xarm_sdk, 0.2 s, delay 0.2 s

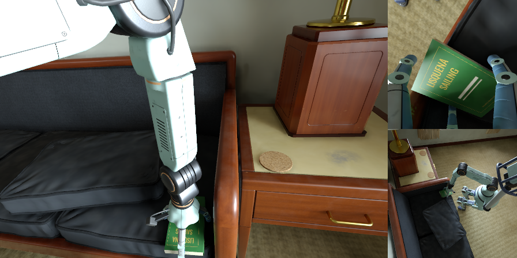R 372 96 397, -1 10 -100, 64 76 7, 142, tips 0 -82 147, 71 41 147, -71 41 147. Camera 228 -232 966, 46 72 -52, 81 -58 -8
arm.set_servo_cartesian([372.0, 95.7, 397.2, 176.2, -4.0, 140.1])
arm.set_gripper_position(850)
arm.move_thumb(0.0, -81.9, 146.6)
arm.move_index(70.8, 40.8, 146.7)
arm.move_middle(-70.8, 40.8, 146.7)

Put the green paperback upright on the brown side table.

arm.set_servo_cartesian([372.0, 95.7, 397.3, 176.1, -3.9, 140.1])
arm.set_gripper_position(707)
arm.move_thumb(0.0, -78.2, 146.4)
arm.move_index(51.2, 29.4, 151.4)
arm.move_middle(-52.4, 29.8, 151.5)
